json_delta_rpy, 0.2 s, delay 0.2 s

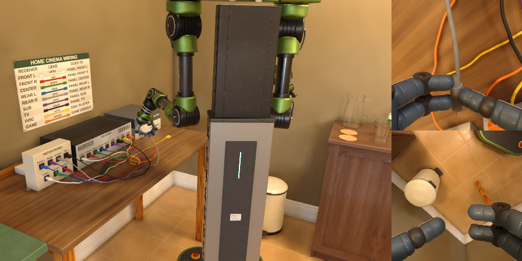R 384 -332 241, 12 9 -99, -46 89 3, 23, tips 0 -20 129, 12 20 131, -12 19 130. L 378 405 84, 16 -7 -98, -28 95 -12, 3, tips 0 10 126, 12 -11 130, -12 -10 130. Base. Camera -1344 263 726, 94 -7 -33, -6 -100 3

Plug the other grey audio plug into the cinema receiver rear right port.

{"left": {"position": {"x": -26.7, "y": 36.5, "z": -3.8}, "rotation": {"roll": -0.6, "pitch": 0.0, "yaw": 9.9}, "grip": 0.00}}
